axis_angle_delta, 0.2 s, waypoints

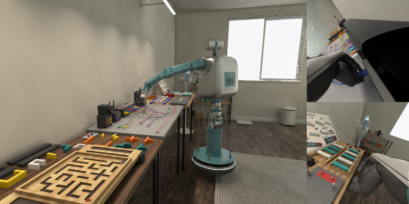R 540 -236 189, 33 27 -90, 64 -77 0, 9, tips 18 30 106, 18 64 108, 6 43 74. L 377 702 50, 12 9 -99, 68 -73 2, 10, tips 12 -34 124, 21 -61 126, 4 -56 125. Base. Camera -1370 1738 436, 81 -55 -18, -56 -83 0

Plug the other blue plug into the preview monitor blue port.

right position: 0.2 0.1 -0.1; rotation: -0.38 0.92 0.00 0.1; thumb: 0.0 0.0 0.0; index: 0.0 0.0 0.0; middle: 0.0 0.0 -0.1
left position: 1.3 0.3 0.1; rotation: 0.54 -0.77 -0.34 1.7; gripper: 0.0; thumb: 0.5 -2.4 -0.9; index: -0.1 1.7 -0.7; middle: 0.1 1.0 -0.4
base: 0.0 0.0 0.0
